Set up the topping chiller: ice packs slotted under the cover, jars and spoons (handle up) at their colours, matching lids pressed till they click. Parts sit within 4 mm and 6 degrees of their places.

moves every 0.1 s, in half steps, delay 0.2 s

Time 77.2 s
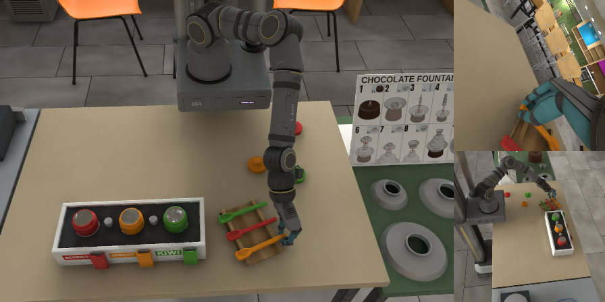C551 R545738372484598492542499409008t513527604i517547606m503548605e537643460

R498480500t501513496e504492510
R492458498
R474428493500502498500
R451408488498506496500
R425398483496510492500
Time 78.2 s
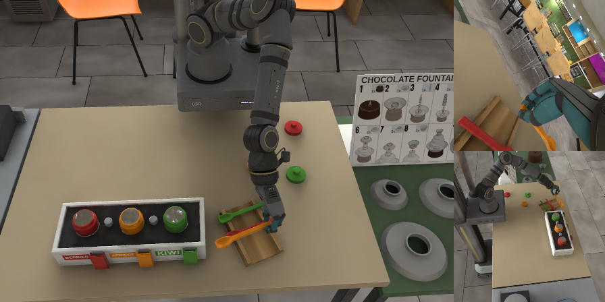C551 R531715369491599488535492407007t513527604i517546605m504547605e529629464

R393430478481532469500
R401438480481532469500
R407446482481532469500
R415452483481534469500t502514496i500491497e476490497
R421458483481534469500e484496495
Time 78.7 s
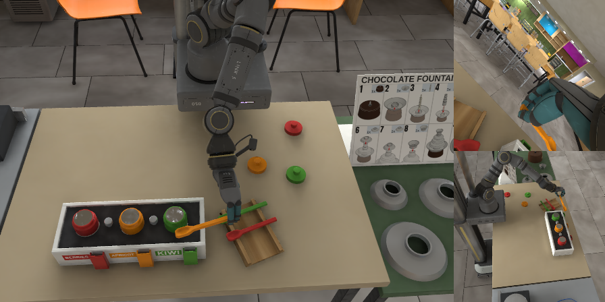C551 R509699363508597476512476404007t513527604i517546605m504547605e519620464

R425462485481534469500e488500494
R429466485481532469500e488502491
R431470487481532469500e490502490
R435474489481532469500e492504488
R437476489481532469500e494506488
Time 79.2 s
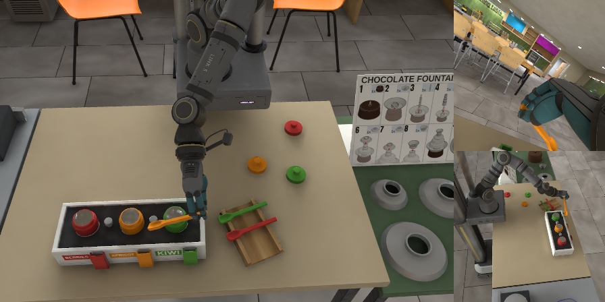C551 R492689359522589460481463409007t513527604i518547606m504547605e515619463

R441480488481532469500
R446482490481532469500
R450486490481532469500
R452488492481534469500
R452492492481534469500
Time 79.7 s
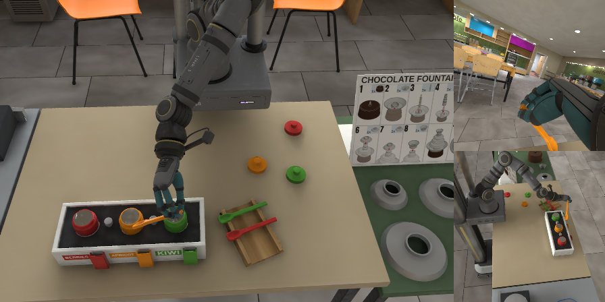C551 R480684356530576442452459422007t513527604i518547606m504547605e513620460

R456494492481534469500
R458496492481532469500
R460498492481532469500e513524485
R462502494481532469500
R466504493483534469500
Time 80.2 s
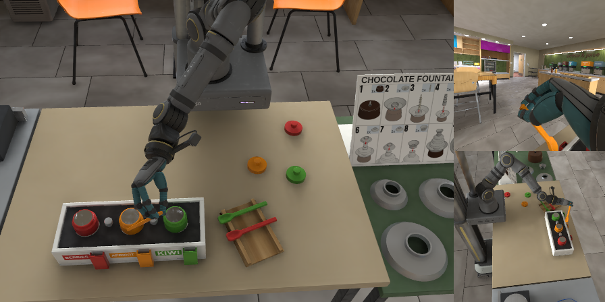C551 R470682354529560425426464443007t513527604i518547606m504547605e513623457

R470508493483534469500
R472510493481532469500
R474518495481532469500
R478522497481532471500
R482528497481532471500
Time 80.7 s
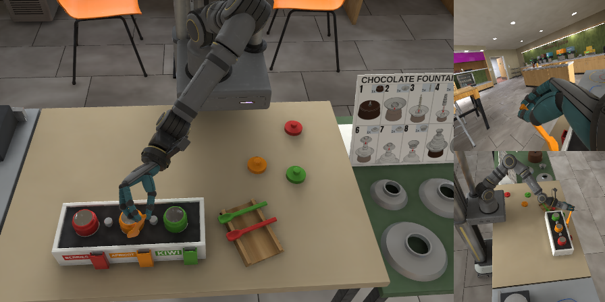C551 R463682352521543412408478467007t513527604i518547606m504547605e516628454

R486530499483530473500
R490530498485524477500t503514495
R494524498489518482500
R498514500494512490500
hold
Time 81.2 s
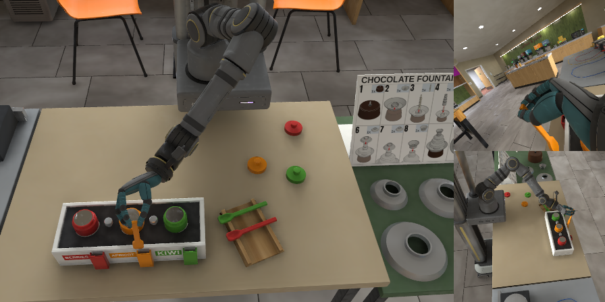C551 R458687351508527404401495490007t514527604i518547606m504547605e521636451

R498500500500502498500
hold
hold
hold
R500506502498500504500e510514498
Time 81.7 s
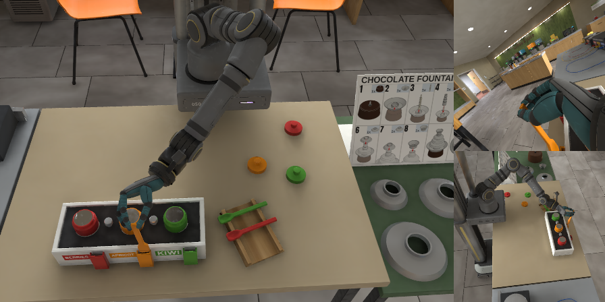C551 R458689351505524403400499495007t515528604i518547606m504547605e522638451

R500512502498498508500e514524495
R500516504498498508500e514526495
R500516504t501513496e506518496
R499512514e504502502
R497510522
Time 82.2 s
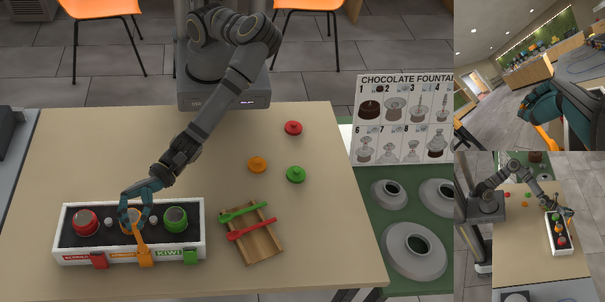C551 R458691351505524403400496494007t515528604i518547606m504547605e524641450

R497510522
R498514512
hold
R498506500
hold
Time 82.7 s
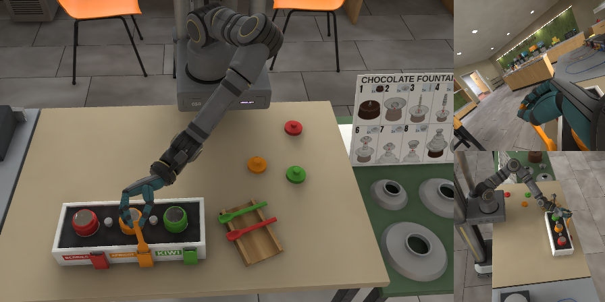C551 R458693355505524403400496494007t514527604i518547606m504547605e524641450

hold
R496516500496502500500
R496534500492502498500
R496550502492500498500
R498554502492500498500
R496554504494500500500
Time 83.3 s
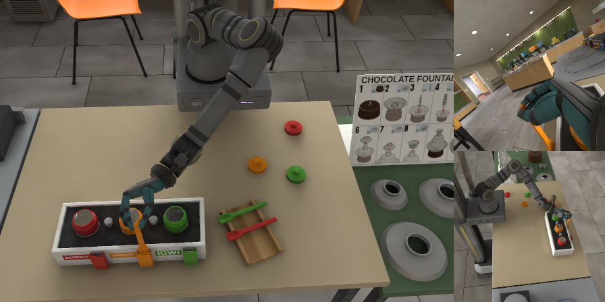C551 R458696355504522402400495495007t514527604i518547606m504547605e524644449

R498552504494500500500
R498536504t500514496
R498520502
hold
hold
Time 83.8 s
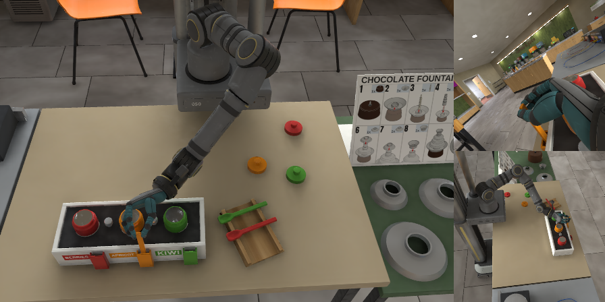C551 R458707355504517402400496495007t514527604i518547606m504547605e523653446

hold
R500500500t500507498i499495498m500498499
Rt500500499i500499500m500499500
Rt500499500i500501500m500501500
Rt500499500i500502500m500502500
R498498500t500498500i500502500m500503500
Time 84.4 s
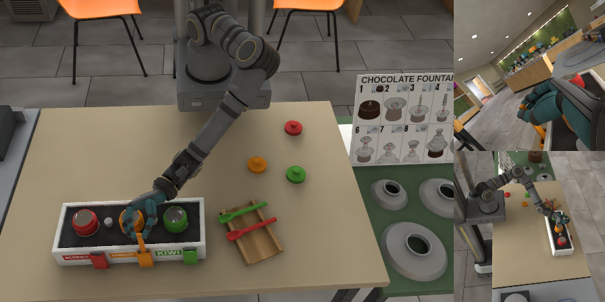C551 R458708355504517402400496495009t514526604i518548606m504548606e523653446

R498494500t500501500i500500499m500501500
R500478500t500495500i500506500m500506500
R502462500502500502500t499495500i500509500m500508500e511474514
R508442502512500507500t499496500e517456523
R514432505523500513500t499499500e523444535
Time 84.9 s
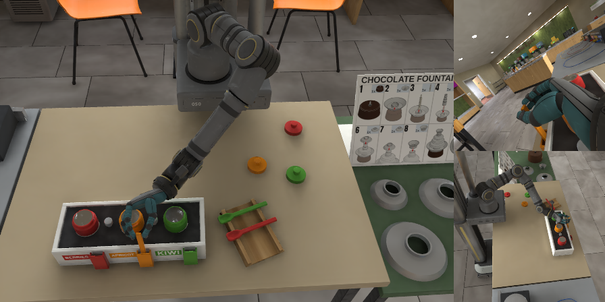C551 R458706355504517402400496495017t514523605i518552606m504553605e523652446

R524436509533498519500e528444541
R530454511537496522500e530454543
R534474511541492522500e532470539
R536492511541490522500e527482533
R538506510541488522500e527490529
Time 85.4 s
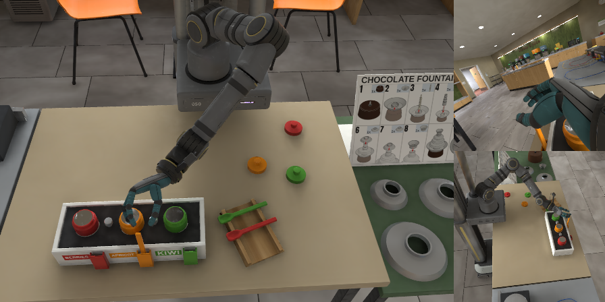C551 R462695357503536407401485492025t513521605i518558606m504558606e528642453

R543514512539488522500e523492527
R545522512539486522500e521494523
R547526514539484520500e519496521
R549530514539480520500e515494519
R551534514537478520500e513494517
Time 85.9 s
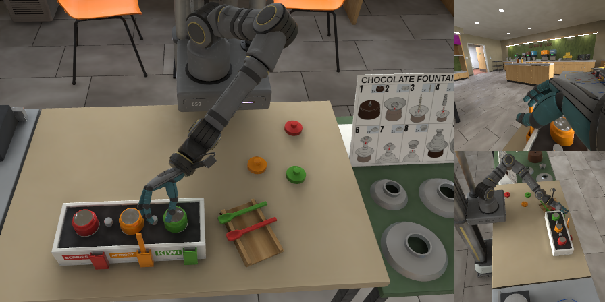C551 R471698360502562421406474477025t513521605i518558606m504558606e534639459

R553536514537476520500e507490516
R553538516537476520500e505488514
R555538516535474519500e503486514
R557538518533472519500e500486512
R559538518533470519500
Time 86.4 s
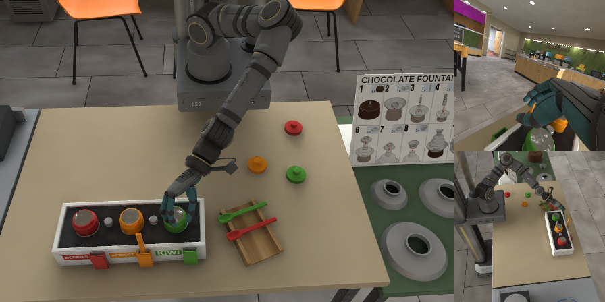C551 R483707365502583444418469452025t513521605i518558606m504558606e536638464

R557536518531470519500
R559536518531468517500
R559536518529466517500
R561534520527464517500
R561532520527464517500
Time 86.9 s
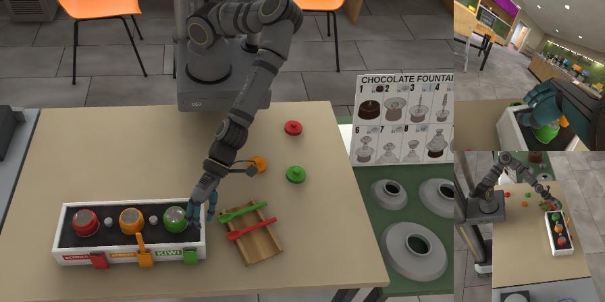C551 R495714369501593462433472431025t513521605i518558606m504558606e536636465

R561530520525464517500
R561530518523462515500
R561530520521460515500
R559528520521460515500
R559524520519460515500
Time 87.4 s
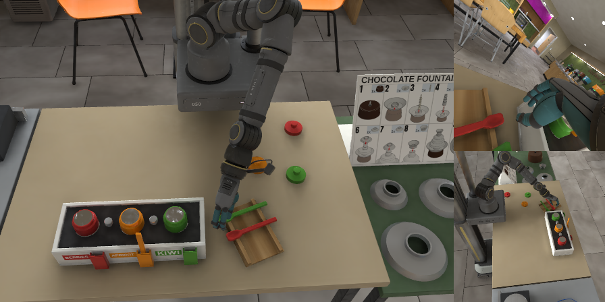C551 R508721373496598479458480411025t513521605i518558606m504558606e535633466

R559522520517458515500
R559520520515458515500
R559520520513456515500
R557518518513456515500
R557516518511456514500
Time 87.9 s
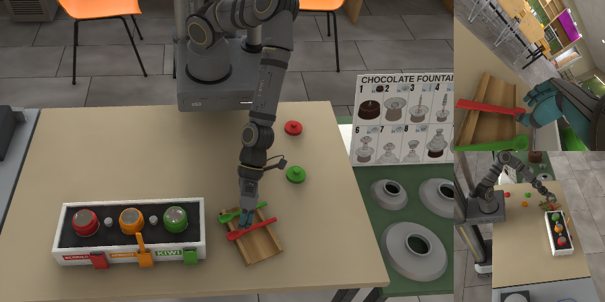C551 R520727378489599490489488401025t513521605i518558606m504558606e533630466

R555514518509456514500
R555512520507456514500
R553508520507458514500
R549504518504460512500
R541502512502466510500
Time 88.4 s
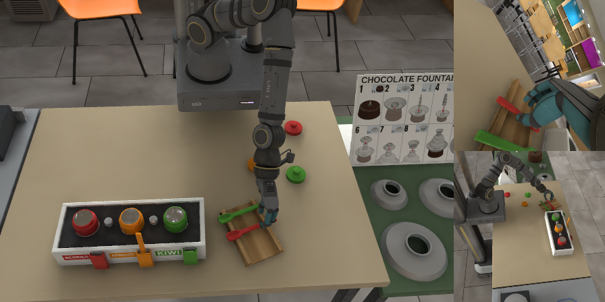C551 R532730382481598491522496403025t513521605i518558606m504558606e532629466

R528500509502474506500
R516500505502486504500
hold
hold
hold
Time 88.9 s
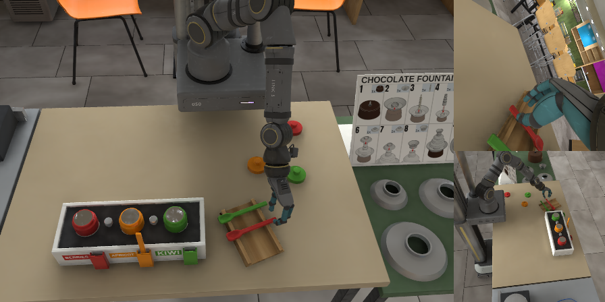C551 R539730385477597489541500409025t513521605i518558606m504558606e530627466

hold
R496514500
R496530500t500504500i499495500m500497500
R496542500t500506500i499493500m500494500
R496542500t500506500i500493500
R498528500t500505500i500492500m500494500
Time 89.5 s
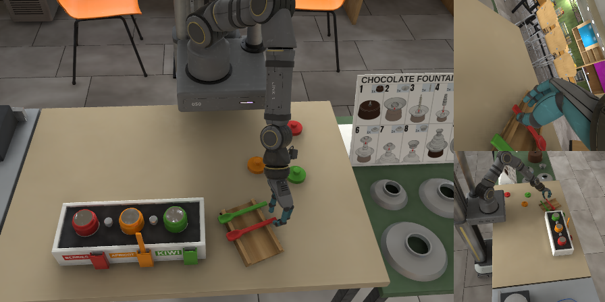C551 R539733385476597489542500409021t513522605i518556606m504556606e531629465

Rt500505500i500492500m500494500
Rt500505500i500492499m500494500
Rt500500499i500498499
Rt501507498i499493498m500498499
Rt501513496i499491497m500498498
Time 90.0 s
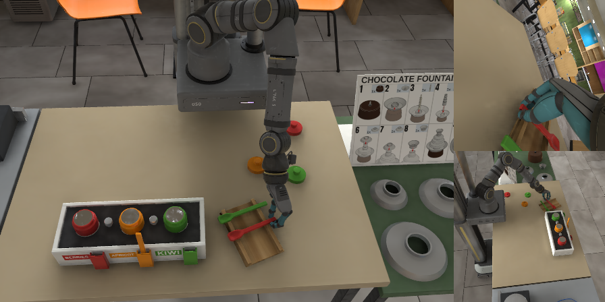C551 R539738385476597489542500409009t513526605i518547607m504549606e533633464

Rt502517494i499488495m500497497
hold
Rt502516495m500496498
Rt502515495i499489496
hold
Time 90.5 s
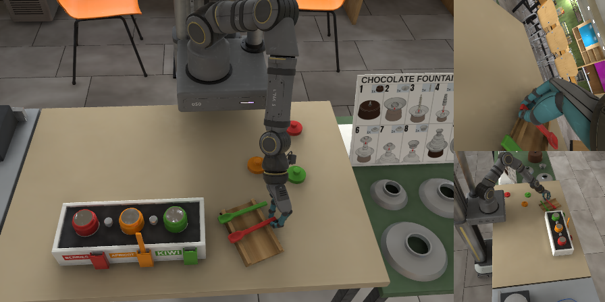C551 R539738385476597489542500409007t512528604i518546606m504549605e533633464

R498496500
R498480498
R494458498
R484426495498500498500
R470402491
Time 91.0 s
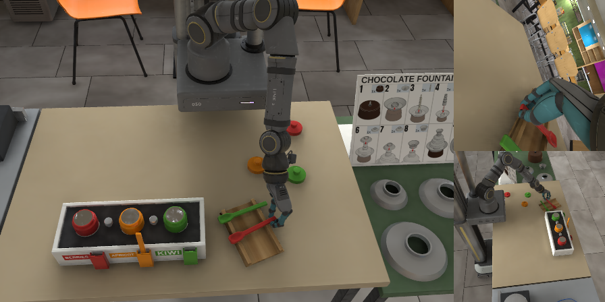C551 R539736385477597489541500409007t512528604i519546606m504549605e533632464

R447388484498504496500
R427388477496508494500
R407396470494512490500
R397404466491514486500t504515495m500495498
R386414465491516482500
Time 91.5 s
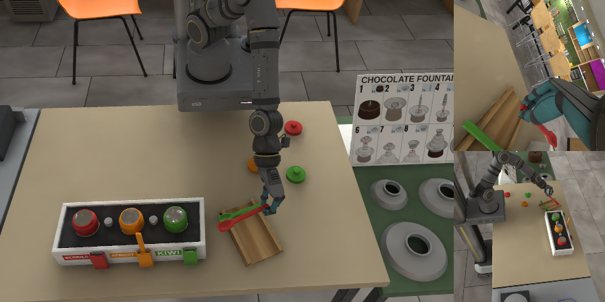C551 R530716382479597488539497408007t512528604i519546606m504549605e520619467

R382422463489520480500
R376430463487524477500
R374436461483528475500
R374444461481530471500
R378450463481532471500
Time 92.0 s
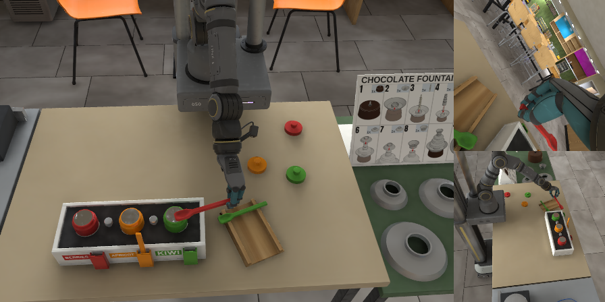C551 R507699374490598482525485404007t513527605i519546606m504548605e497610469

R384458465481532469500
R391464468481532469500
R397470470481532467500e450508502
R403474472481534467500e462508500
R411478476481534469500
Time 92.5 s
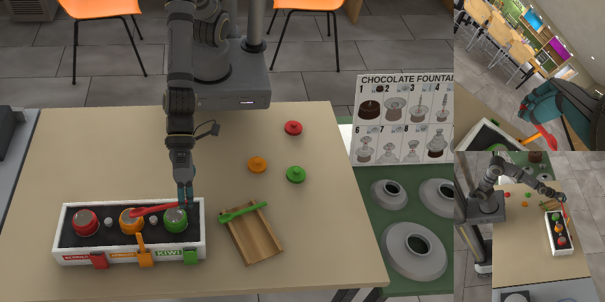C551 R483689366506595469498469405007t513527605i519546606m504548605e480609471

R415482475481534469500
R419484477481532469500
R421488479481532469500
R427490479481532469500
R431492481481534469500
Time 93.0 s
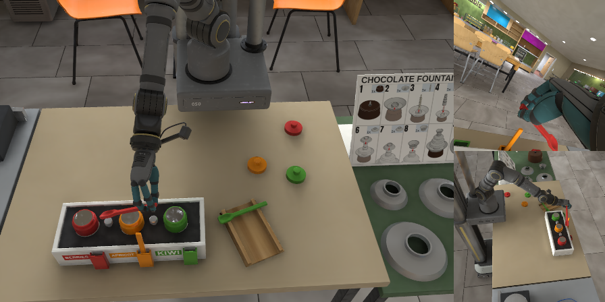C551 R465685360519586453467461414007t513527605i519546606m504548605e473612470

R435492481481534469500
R439496482481534469500
R441498484481532469500
R445500484481532469500
R447502484481532471500
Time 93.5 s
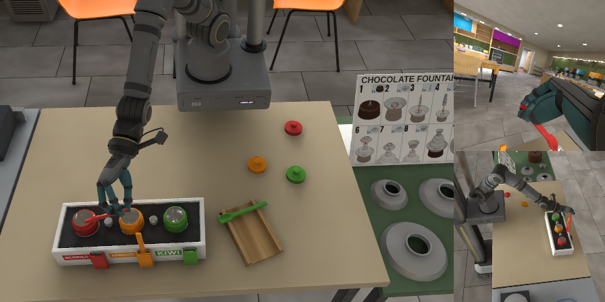C551 R451683356524574437438461431007t513527605i519546606m504548605e469615467

R451504486481532469500
R453504486481534469500
R455506488479534469500
R459508488481534471500
R464514489481532469500
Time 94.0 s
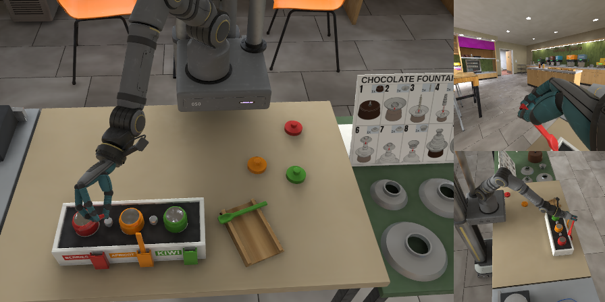C551 R441683352523558422416470454007t513527605i519546606m504548605e467619463

R468516491481532469500
R472518491481532469500
R478522493481532471500
R484524495483530473500
R488522496485526477500t502515495i498488495m500497499
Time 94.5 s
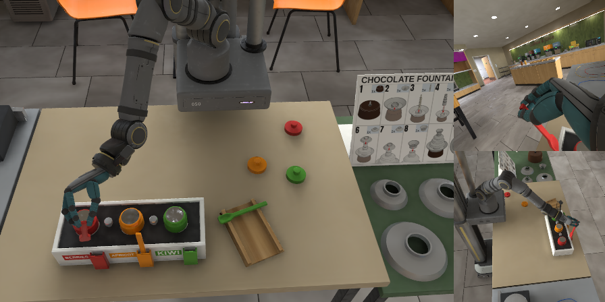C551 R433685349514541410403486479007t513527605i519546606m504548605e466623459

R494518498489518482500
R498510498494510490500
hold
R500500500
hold
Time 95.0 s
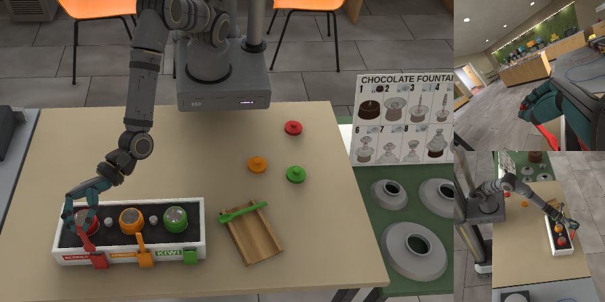C551 R431689349505532405400499494007t513527605i518546606m504548605e466627455

hold
R496504502494504492500
R494510504489506484500
R496516506489506486500
R498516506
R499514514
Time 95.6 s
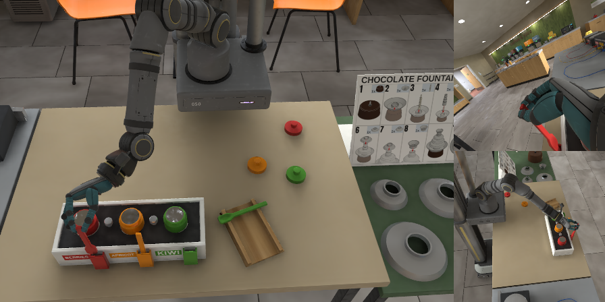C551 R430690349505528404400504496007t513527605i518546606m504548605e465628455

R497510522
R497510522
R501512514
R502512504
hold
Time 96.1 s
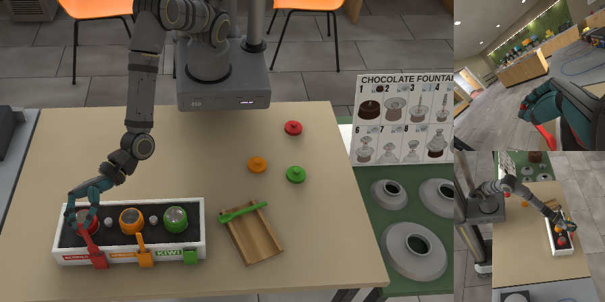C551 R430692352504527404400506497007t513527605i518546606m504549606e464628455

hold
hold
R502516500496500498500
R502532498492500498500
R502548500490500498500
R500552502492500498500
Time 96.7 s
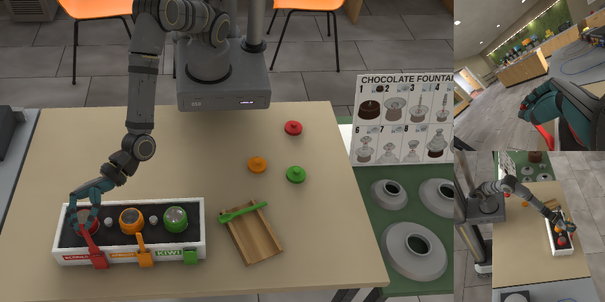C551 R430694353504526404400506497007t513527605i518546606m504549606e464629455

R500556506494500498500
R500552506494500500500
R500538504
hold
hold
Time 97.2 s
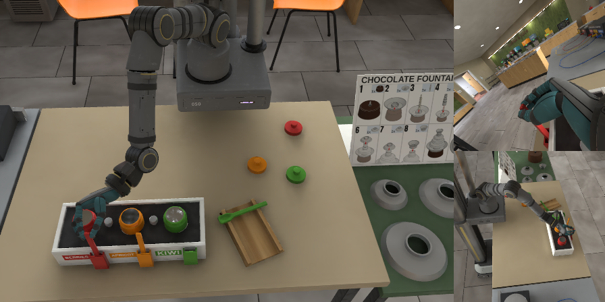C551 R430705353505520402400507497007t513527605i518546606m504549606e461637451

hold
hold
Rt501508498i499494498m500498499
R500500500t501500500i500499500m500499500
Rt500499500i500501500m500501500
Rt500499500i500501500m500502500
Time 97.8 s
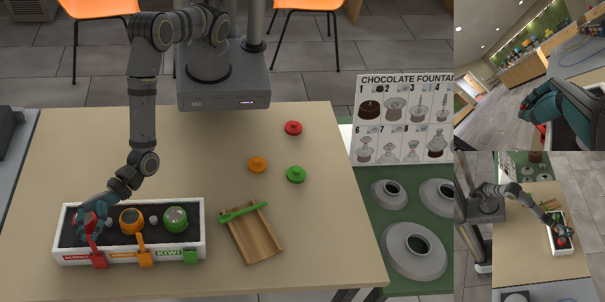C551 R430707353505519402400506497008t513527605i518547606m504549606e460639450

R500498500t500498500i500502500m500503500
R500494500t500501500i500499500m500500499
R502476500502498502500t500496500i500505500m500505500
R504456500504494506500t500494500i500510499m500507500
R516436499509486514500t500495500i500509499
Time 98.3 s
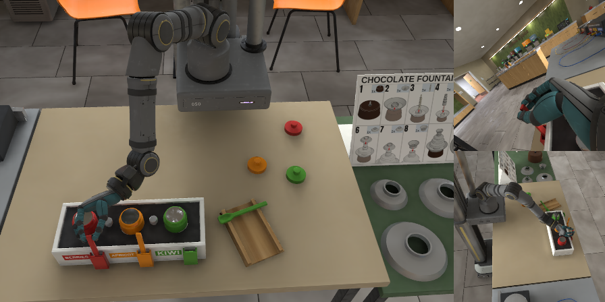C551 R430707353505519402400506497012t513525605i518549607m504551605e460639450

R532428499513478523500t500499500
R552434500517472529500
R566446499517470533500
R576464501519470533500
R584476503519470533500
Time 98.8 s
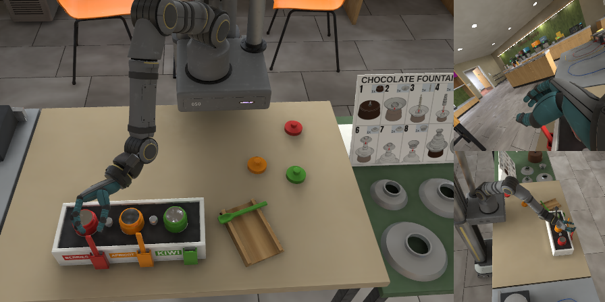C551 R435696353512527404401495486024t513521605i518558606m504558605e463629455

R590488506519468533500
R592496510519468533500
R595504512519468533500
R597508514519470533500
R597514518519470533500
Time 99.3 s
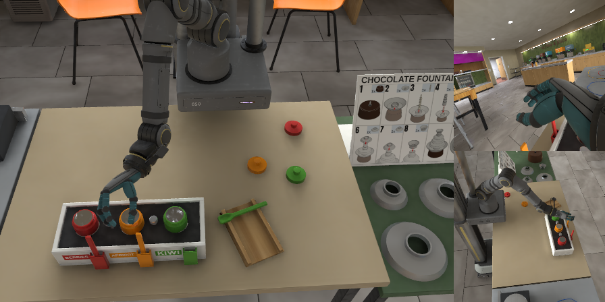C551 R453691355524544414411475462024t513521605i518558606m504558605e471621458

R599516520519468533500
R597522524519468533500
R597524526519468533500
R595528530519470533500
R593530532519470531500
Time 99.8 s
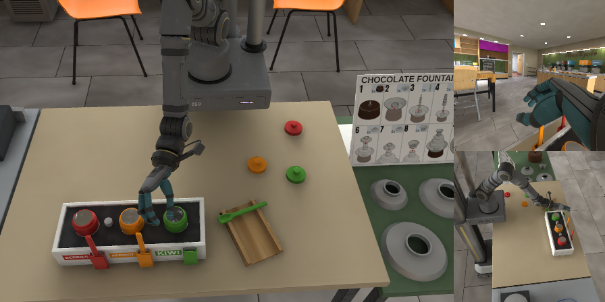C551 R474695359529562427430462440024t513521605i518558606m504558605e478617460

R592532536519468533500
R590534538519468533500
R588536540519468533500
R586538542519470533500
R582540545521470533500
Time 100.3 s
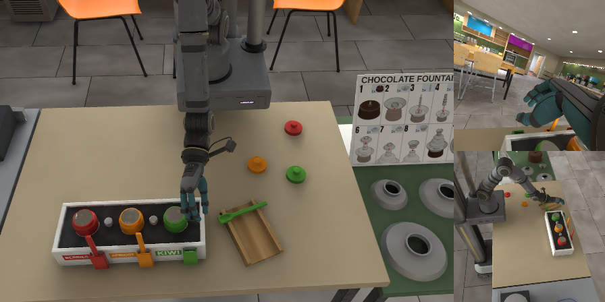C551 R494702367526578444456458421024t513521605i518558606m504558605e485615461

R580540547521470533500
R578542547521468533500
R574542549519468533500
R570544549519470533500
R566544549519470531500
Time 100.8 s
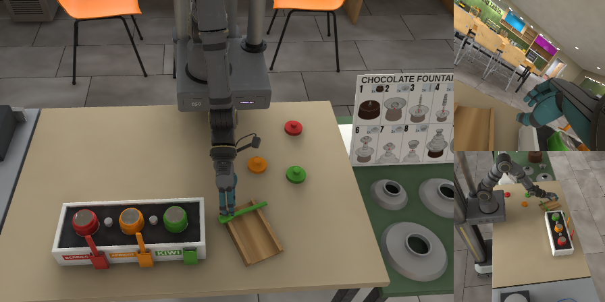C551 R511711377516591461485463408024t513521605i518558606m504558605e494614462

R562546549519470533500
R558544548519468533500
R554544548519468533500
R548542544519470533500
R540540538519472531500
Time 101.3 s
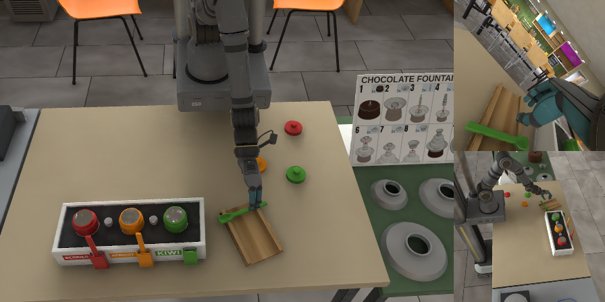C551 R525721388499597476515476404024t513521605i518558606m504558605e503615463

R533536531519472529500
R521528521515478525500
R513518513511484518500
R504508506506490510500
hold
